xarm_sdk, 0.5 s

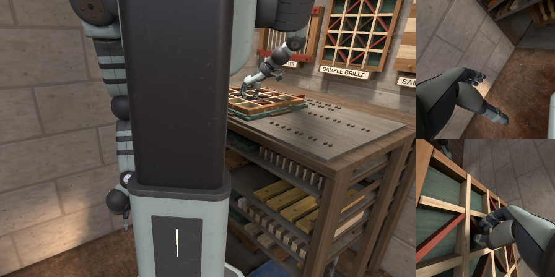R 482 -186 880, 19 1 -98, 5 100 2, 16, tips 12 25 105, 20 54 105, 5 54 105, -8 34 54. L 155 258 490, 7 3 -100, -90 -42 -7, 81, tips 13 10 103, 18 -89 104, 3 -89 105, -11 -90 102. Base. Camera -578 -86 1150, 91 6 -40, 7 -100 3
right.set_servo_cartesian([481.5, -186.1, 879.6, 179.1, 11.1, 176.8])
right.set_gripper_position(170)
right.move_thumb(12.5, 25.0, 104.5)
right.move_index(19.8, 53.7, 105.3)
right.move_middle(4.8, 53.8, 104.8)
right.move_ring(-8.1, 33.7, 54.1)
left.set_servo_cartesian([155.3, 257.5, 489.8, -175.7, 0.1, -65.1])
left.set_gripper_position(850)
left.move_thumb(12.6, 10.3, 103.3)
left.move_index(17.8, -89.0, 104.3)
left.move_middle(3.4, -89.5, 105.3)
left.move_ring(-10.6, -90.1, 102.1)
base.move(0.0, 0.0, 0.0)

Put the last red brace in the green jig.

right.set_servo_cartesian([508.0, -226.9, 922.1, 179.1, 11.1, 168.8])
right.set_gripper_position(167)
right.move_thumb(12.5, 25.1, 104.2)
right.move_index(20.3, 53.5, 105.2)
right.move_middle(4.8, 53.9, 104.7)
right.move_ring(-8.2, 33.9, 55.6)
left.set_servo_cartesian([155.2, 257.6, 489.7, -175.7, 0.2, -65.1])
